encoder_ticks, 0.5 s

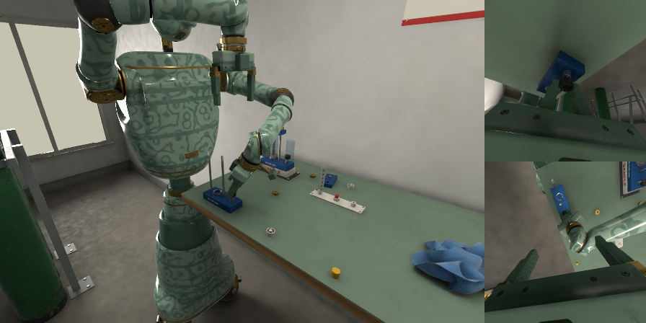R joints 127 8 -100 86 -91 107 -139, 411 15 384, 0 0 -100, 0 100 0, 110. L joints 81 17 -102 83 -98 87 61, 382 19 70, -42 -19 -89, 43 -90 -1, 26. Torso joints 401. Base. Camera 925 -401 467, -70 60 -39, 65 76 -1
3492,2140,915,3032,1007,3266,466,110,2967,2238,891,2988,933,3043,2738,26,401,0,0,2048

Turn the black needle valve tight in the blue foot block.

3492,2138,915,3028,1008,3267,464,110,3051,2039,734,2835,917,3213,2131,20,400,0,0,2048
